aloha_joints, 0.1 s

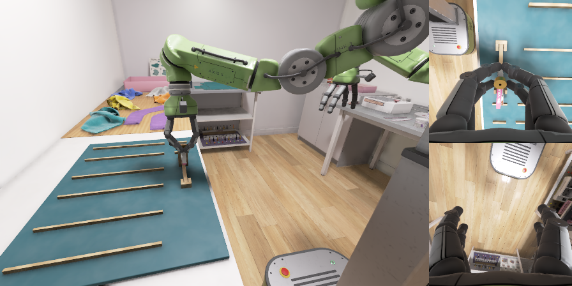R joints -26 -45 73 88 112 157 32, 332 -70 171, 0 0 -100, -28 96 0, 126, tips 18 -74 147, 18 74 147, -18 74 147, -18 -74 147. L joints 65 -22 70 54 120 135 -27, 199 553 108, -19 0 -98, -2 100 0, 0, tips 19 8 146, 18 -5 146, -18 -17 146, -18 17 146. Torso joints 784. Base. Camera -318 566 370, 88 -18 -44, -19 -98 2
[1.136, -0.385, 1.223, 0.938, 2.088, 2.356, -0.464, 0.00, 0.019, 0.008, 0.146, 0.018, -0.005, 0.146, -0.018, -0.017, 0.146, -0.018, 0.017, 0.146, -0.462, -0.790, 1.282, 1.535, 1.956, 2.745, 0.562, 1.00, 0.018, -0.074, 0.147, 0.018, 0.074, 0.147, -0.018, 0.074, 0.147, -0.018, -0.074, 0.147, 0.784, 0.000, 0.000, 0.000]

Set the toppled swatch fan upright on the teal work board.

[1.140, -0.387, 1.222, 0.941, 2.093, 2.354, -0.466, 0.00, 0.019, 0.005, 0.145, 0.018, -0.001, 0.144, -0.018, -0.014, 0.145, -0.018, 0.014, 0.145, -0.462, -0.790, 1.282, 1.535, 1.956, 2.745, 0.562, 1.00, 0.018, -0.074, 0.147, 0.018, 0.074, 0.147, -0.018, 0.074, 0.147, -0.018, -0.074, 0.147, 0.784, 0.000, 0.000, 0.000]
